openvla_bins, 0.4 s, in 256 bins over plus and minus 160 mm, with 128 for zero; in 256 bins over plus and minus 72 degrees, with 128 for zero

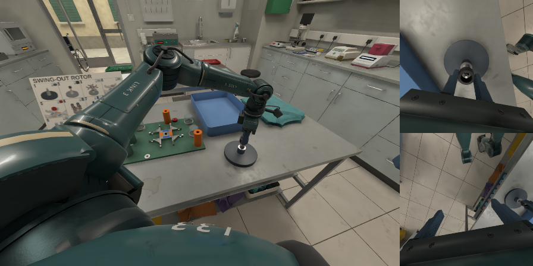R 351 64 169, 0 76 65, -82 -38 43, 110. L 189 22 563, -1 75 66, -34 62 -71, 35. Base. Head 35 41. Camera 491, 0 -76 -66

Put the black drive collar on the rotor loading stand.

128 128 128 128 128 128 255 128 147 145 128 128 128 0 128 128 128 128 128
